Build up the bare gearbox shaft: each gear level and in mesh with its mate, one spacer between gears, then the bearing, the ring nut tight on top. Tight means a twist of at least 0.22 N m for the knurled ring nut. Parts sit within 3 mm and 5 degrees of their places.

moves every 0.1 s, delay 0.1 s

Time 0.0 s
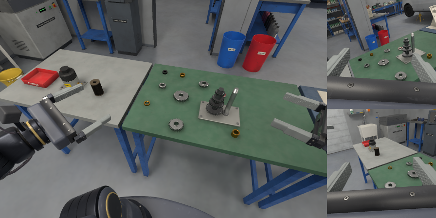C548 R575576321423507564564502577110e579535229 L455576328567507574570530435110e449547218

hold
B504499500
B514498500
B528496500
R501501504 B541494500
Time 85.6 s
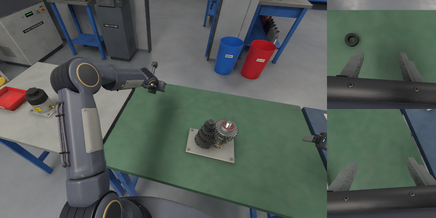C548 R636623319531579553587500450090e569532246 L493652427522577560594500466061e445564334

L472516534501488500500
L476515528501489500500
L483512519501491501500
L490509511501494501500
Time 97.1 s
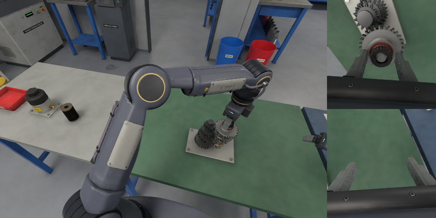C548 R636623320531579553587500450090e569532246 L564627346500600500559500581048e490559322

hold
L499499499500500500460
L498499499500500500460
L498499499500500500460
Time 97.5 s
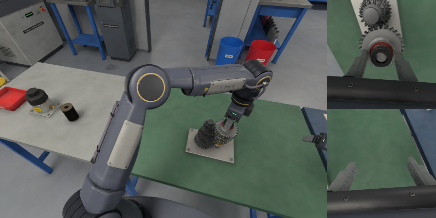C548 R636623320531579553587500450090e569532246 L564627345500600500556500583046e490559323

L499499500500500500460
L499499499500500500463
hold
hold
L499499499500514500500
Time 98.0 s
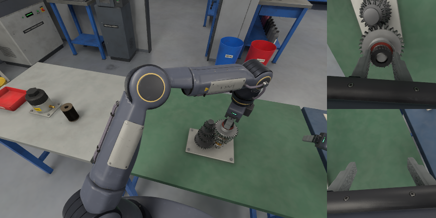C548 R636623320531579553587500450090e569532246 L564627345500600500556500583037e490560322

L499499499500535500500
L499500499500549499500
L499500499500553499500
L499500499500555500500
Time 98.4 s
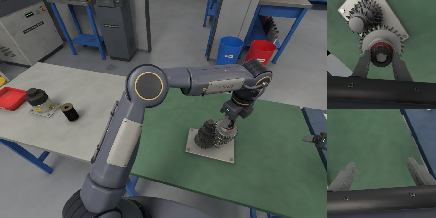C548 R636623320531579553587500450090e569532246 L564627345500600500594500535037e489562326

L499500499500555500500
L499500499500554500500
L499500499499553500500
L499500499499554500500
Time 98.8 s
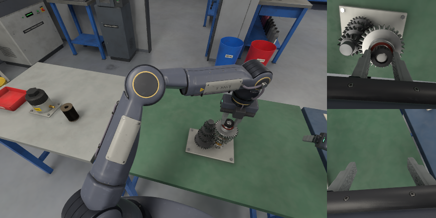C548 R636623320531579553587500450090e569532246 L564627345500600501594500467036e488564328

L499500499500555500500
L499500499500553499500
L499500499500554500500
L499500499500555500500
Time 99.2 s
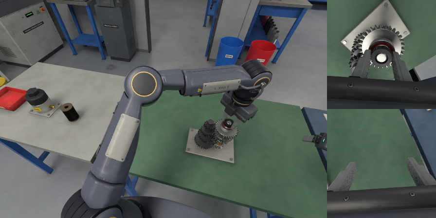C548 R636623320531579553587500450090e569532246 L564627345500600500542500409036e487568331

L499500499499554500500
L499500499499555500500
L499500499499553500500
L499500499500553499500
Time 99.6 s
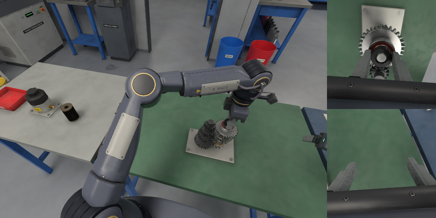C548 R636623320531579553587500450090e569532246 L564627345499600500456500410036e487573334

L499500499500555499500
L499500499499553500500
L499500499500554500500
L499500499500554500500
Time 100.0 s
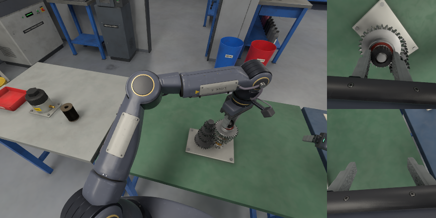C548 R636623320531579553587500450090e569532246 L564628346500600500405500468036e487576337

L499500499499554500500
L499500499500554500500
L499500499500553500500
L499500499500554500500
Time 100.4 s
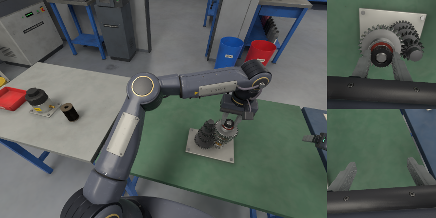C548 R636623320531579553587500450090e569532246 L564628345500600500411500546036e487579338

L499500499500554500500
L499500499500541500500
L499500499500519500500
hold
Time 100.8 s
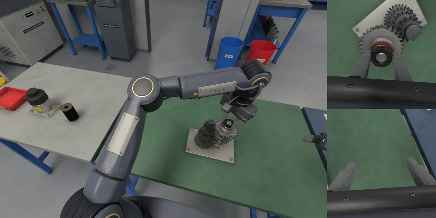C548 R636623320531579553587500450090e569532246 L564628345500600500448500586036e487581339

hold
L499499499500500500510
hold
hold
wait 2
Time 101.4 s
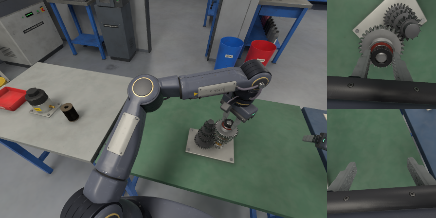C548 R636623320531579553587500450090e569532246 L564628345500600500449500586046e487581339

hold
L498500500500495500500
L499500500500475500500
L499499499500455500500
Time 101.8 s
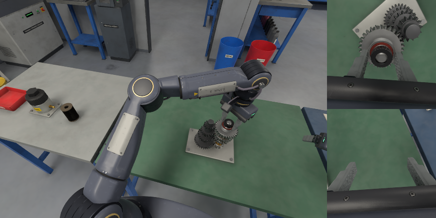C548 R636623320531579553587500450090e569532246 L564628346500600500437500578046e487581339

L499498499500445500500
L498499499500444500500
L498499500500443500500
L499499499500443500500
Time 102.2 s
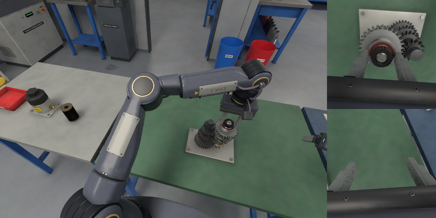C548 R636623320531579553587500450090e569532246 L564628345500600500400500507046e487577337

L499499499500445500500
L499499499500444500500
L498499500501444500500
L498499500501444500500
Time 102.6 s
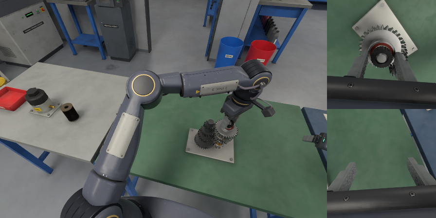C548 R636623320531579553587500450090e569532246 L564628346500600500420499440046e487575336

L499500499500444500500
L499499499500445499500
L499499499500445500500
L498499499500444500500
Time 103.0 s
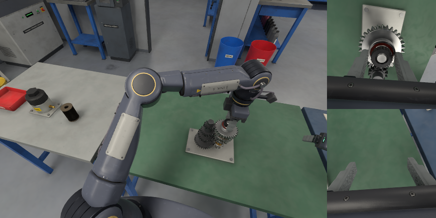C548 R636623320531579553587500450090e569532246 L564628346500600500500500400046e487570333

L499499499500444500500
L499499499501444500500
L499499499501443500500
L498499499500444500500
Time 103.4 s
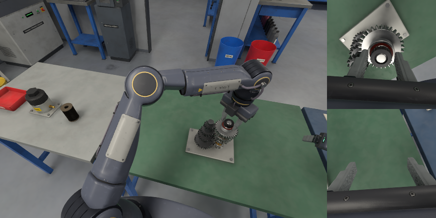C548 R636623320531579553587500450090e569532246 L564628345500600500573500432046e487567330

L499499500500445500500
L499499500500445500500
L498499499500444500500
L498499499501443500500
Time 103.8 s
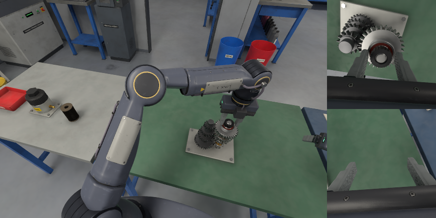C548 R636623320531579553587500450090e569532246 L564628345500600500600500506046e488563327

L499499499501443500500
L499500499500449500500
L499500500500469500500
L498499500500489500500
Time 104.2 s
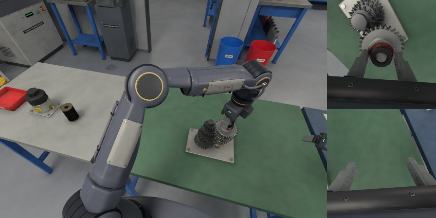C548 R636623320531579553587500450090e569532246 L564628346500600500574500567046e489561324

hold
L498499499500500500460
L499499499500500500460
L499499499500500500460
hold
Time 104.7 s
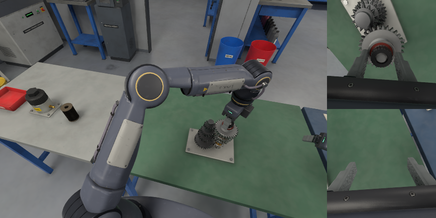C548 R636623320531579553587500450090e569532246 L564628346500600500573500568046e489560324

L499499499500500500460
L499499499500500500490
L499499499500505500490
L499499499500524500490
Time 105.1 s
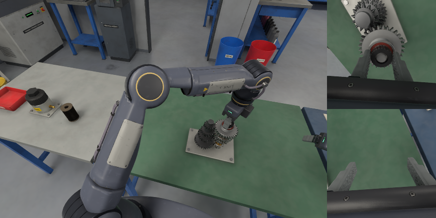C548 R636623320531579553587500450090e569532246 L564628345500600500574500568037e490561324

L499499499500544499500
L499499499500552499500
L499499499500553500500
L499499499500555500500
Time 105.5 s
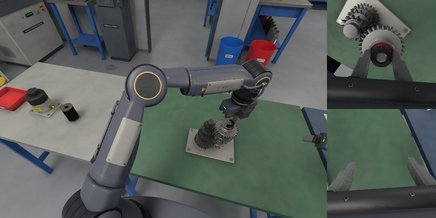C548 R636623320531579553587500450090e569532246 L564628345500600500599500513037e488563327

L499499499500555500500
L499499499500554500500
L499500499499553500500
L499500499499554500500
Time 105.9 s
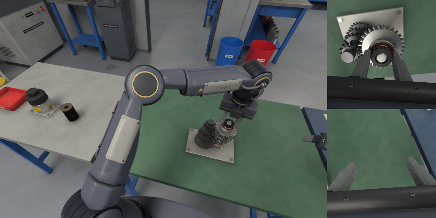C548 R636623320531579553587500450090e569532246 L564628345500600500584500446037e488566330

L499500499500554500500
L499500499500555499500
L499500499499554500500
L499500499499555500500
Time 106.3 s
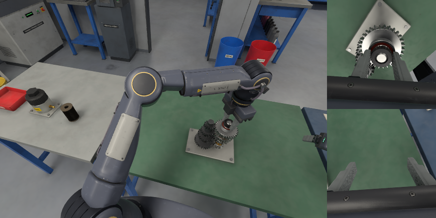C548 R636623320531579553587500450090e569532246 L564628345500600500521500402037e487570333

L499500499499554500500
L499500499499554499500
L499500499499554500500
L499500499500554500500
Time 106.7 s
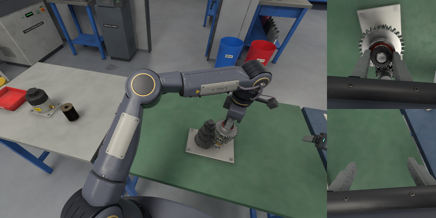C548 R636623320531579553587500450090e569532246 L564628346500600500444500417037e487573335

L499500499499553500500
L499500499499554500500
L499500499500554500500
L499500499500555500500
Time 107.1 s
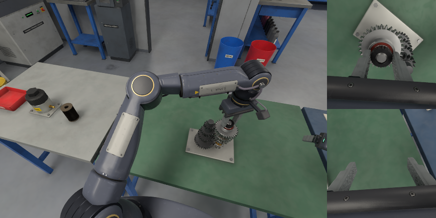C548 R636623320531579553587500450090e569532246 L564628346500600500400500492037e487578337

L499500499500554500500
L499500499500553500500
L499500499500554500500
L499500499500555500500
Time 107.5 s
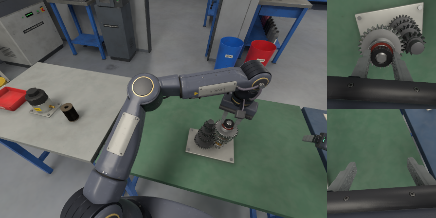C548 R636623320531579553587500450090e569532246 L564628346500600500418500557037e487580338

L499500499500550500500
L499499499500529500500
L499499499500511500500
hold
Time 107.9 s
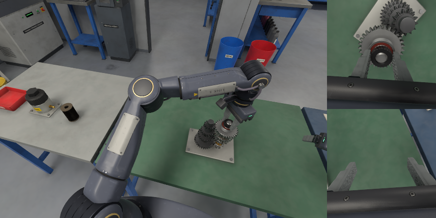C548 R636623320531579553587500450090e569532246 L564628345500600500470500596037e487582339

hold
L499499499500500500510
L499499499500500500509
hold
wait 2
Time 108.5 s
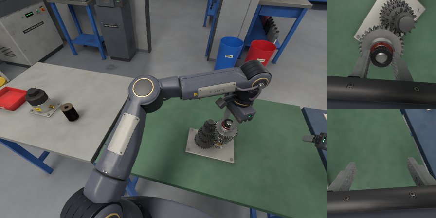C548 R636623320531579553587500450090e569532246 L564628345500600500471500596046e487582339

hold
L498500500500495500500
L498500500500476500500
L499499499500457500500
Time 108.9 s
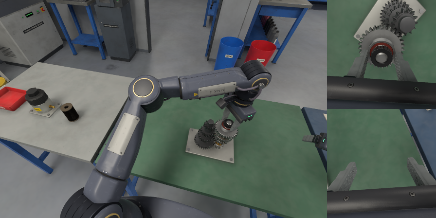C548 R636623320531579553587500450090e569532246 L564628346500600500464500593046e487582339

L499499499500448500500
L499499499500446500500
L498499500500446500500
L499499499500446500500
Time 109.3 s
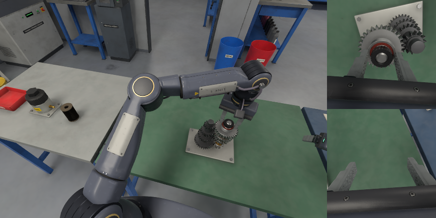C548 R636623320531579553587500450090e569532246 L564628345500600500406500535046e487578338

L499499499500445500500
L499499499501446500500
L498499499501446500500
L498499499500447499500
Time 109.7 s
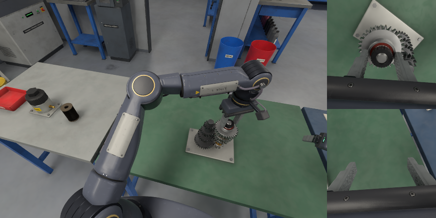C548 R636623320531579553587500450090e569532246 L564628345499600500410499457046e487575336

L498499500500446499500
L499499500500446500500
L499499499500446500500
L499499499500446500500
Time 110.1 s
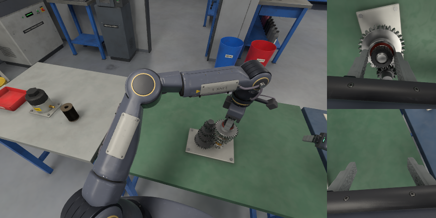C548 R636623320531579553587500450090e569532246 L564628346500600500467500406046e487572334

L499499499500446500500
L499499499500446500500
L498499499501446500500
L499499499501447500500
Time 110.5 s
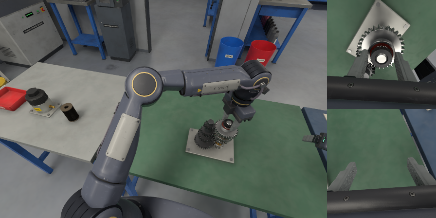C548 R636623320531579553587500450090e569532246 L564628345500600500544500410046e487568331

L499499499500446500500
L499499500500446500500
L499499500500446500500
L498499499500445500500
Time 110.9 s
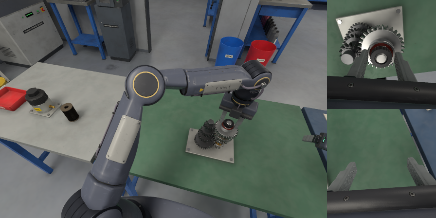C548 R636623320531579553587500450090e569532246 L564628346500600500595500469046e488565328

L498499499501446500500
L499499499501447500500
L499499499500447500500
L499499499500451500500
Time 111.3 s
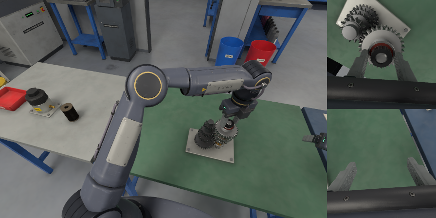C548 R636623320531579553587500450090e569532246 L564628345500600500593500538046e489562326

L498499500500470500500
L499499499
hold
L499500499500500500460
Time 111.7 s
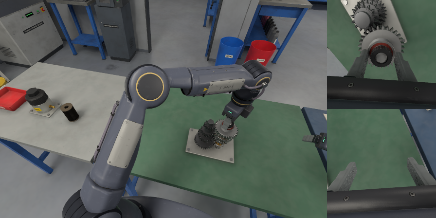C548 R636623320531579553587500450090e569532246 L564628346500600500573500568046e490561324

L498499499500500500460
L498499499500500500460
hold
L499499500500500500462
hold
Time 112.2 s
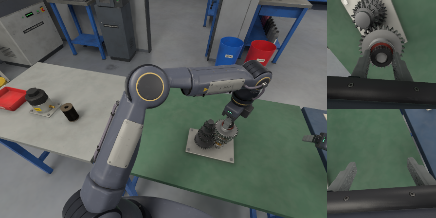C548 R636623320531579553587500450090e569532246 L564628345500600500573500568037e489560324

L499500500500505499500
L499500500500525500500
L499500500500544500500
L499500500500553499500
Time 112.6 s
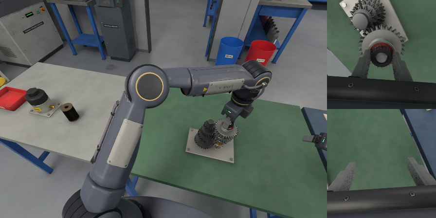C548 R636623320531579553587500450090e569532246 L564628346500600500587500549037e489562325

L499500500500554499500
L499500500500554500500
L499500500500553499500
L499500500500554499500
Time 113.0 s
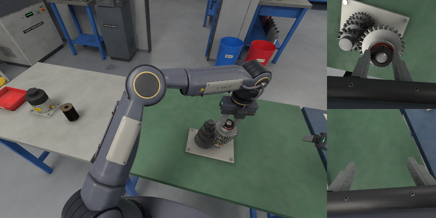C548 R636623320531579553587500450090e569532246 L564628346500600500596500472037e488565329

L499500500500554499500
L499500500500554499500
L499500499500555499500
L499500499500554499500
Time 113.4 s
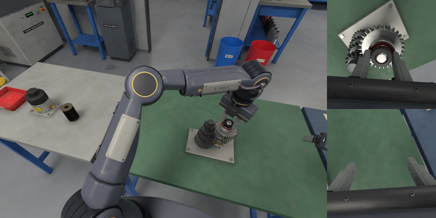C548 R636623320531579553587500450090e569532246 L564628346500600500556500417037e487568331

L499500499500554500500
L499500499499555500500
L499500499499555500500
L499500499500553500500
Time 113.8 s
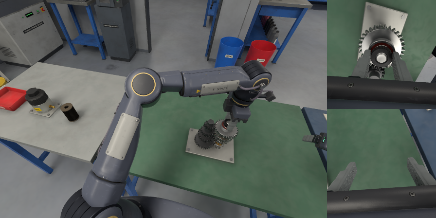C548 R636623320531579553587500450090e569532246 L564628346500600500480500402037e487572334

L499500499499554500500
L499500499499555500500
L499500499500554500500
L499500499500554500500
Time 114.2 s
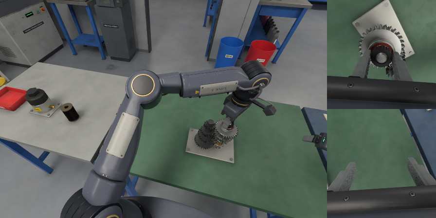C548 R636623320531579553587500450090e569532246 L564628346500600500416500445037e487575336

L499500499499555500500
L499500499499555500500
L499500499500555500500
L499500499500554500500
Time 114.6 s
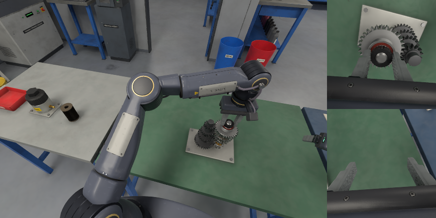C548 R636623320531579553587500450090e569532246 L564628346500600500405500532037e487579338

L499500499500554500500
L499500499500554500500
L499500499500548500500
L499500499500530500500
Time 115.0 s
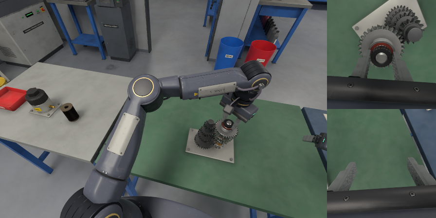C548 R636623320531579553587500450090e569532246 L564628346500600500455500590037e487582339

hold
hold
L499499499500500500510
L499499499500500500509
hold
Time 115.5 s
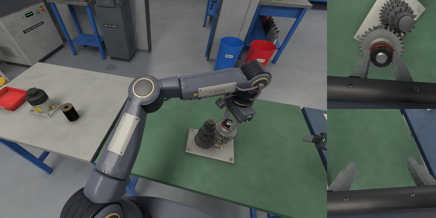C548 R636623320531579553587500450090e569532246 L564628346500600500471500596037e487582339

hold
hold
L498500499500486500500
L498500499500465500500
